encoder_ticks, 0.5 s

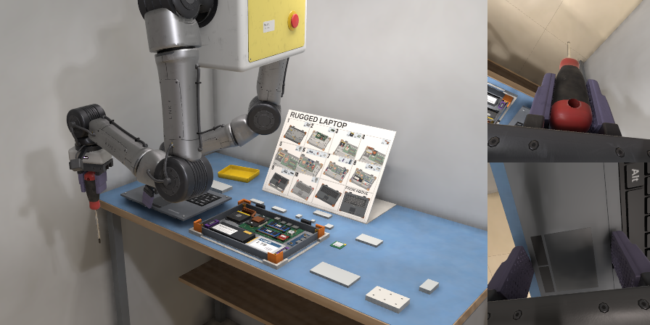R joints 5 5 -30 68 -8 -54 43, 429 -125 43, 37 -5 -93, -15 -99 0, 89. L joints -14 8 -1 123 7 -109 113, 300 260 247, 0 0 -100, 95 31 0, 31. Torso joints 655. Base. Camera -808 1242 829, 52 -78 -34, -84 -55 -1
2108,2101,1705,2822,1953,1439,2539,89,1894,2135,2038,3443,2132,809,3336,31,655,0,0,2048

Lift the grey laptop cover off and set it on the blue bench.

2116,2095,1705,2791,1944,1458,2544,80,1894,2135,2038,3444,2132,808,3337,22,655,0,0,2048
